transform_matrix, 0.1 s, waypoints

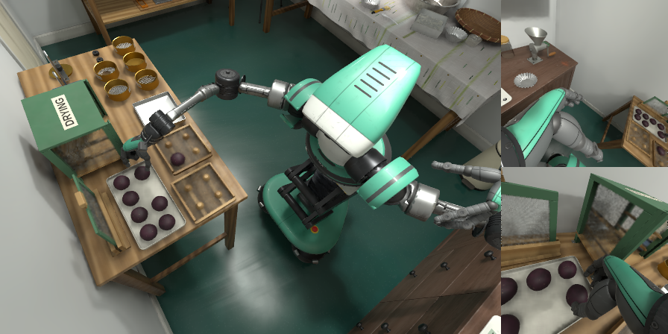R 738 -353 63, 22 23 -95, 70 -71 0, 37, tips 15 11 124, 15 82 126, 6 44 74, -10 40 66, -22 39 59. L 244 286 433, 46 -63 -63, -65 -72 24, 96, tips 15 12 123, 21 -106 124, 4 -106 125, -13 -107 122, -28 -104 102. Base. Camera 726 228 891, -34 -38 -86, -82 57 8
right matrix: 0.675 0.702 0.224 0.738 0.665 -0.712 0.226 -0.353 0.319 -0.004 -0.948 0.063; gripper: 0.037; thumb: 0.015 0.011 0.124; index: 0.015 0.082 0.126; middle: 0.006 0.044 0.074; ring: -0.010 0.040 0.066; little: -0.022 0.039 0.059
left matrix: 0.603 -0.655 0.455 0.244 -0.306 -0.717 -0.626 0.286 0.737 0.239 -0.633 0.433; gripper: 0.096; thumb: 0.015 0.012 0.123; index: 0.021 -0.106 0.124; middle: 0.004 -0.106 0.125; ring: -0.013 -0.107 0.122; little: -0.028 -0.104 0.102
base: 0.000 0.000 0.000

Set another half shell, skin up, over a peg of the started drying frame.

right matrix: 0.670 0.708 0.223 0.736 0.671 -0.706 0.226 -0.354 0.318 -0.002 -0.948 0.036; gripper: 0.039; thumb: 0.014 0.010 0.124; index: 0.015 0.084 0.126; ring: -0.010 0.040 0.065; little: -0.021 0.039 0.059
left matrix: 0.601 -0.657 0.454 0.244 -0.309 -0.716 -0.627 0.286 0.737 0.237 -0.633 0.432
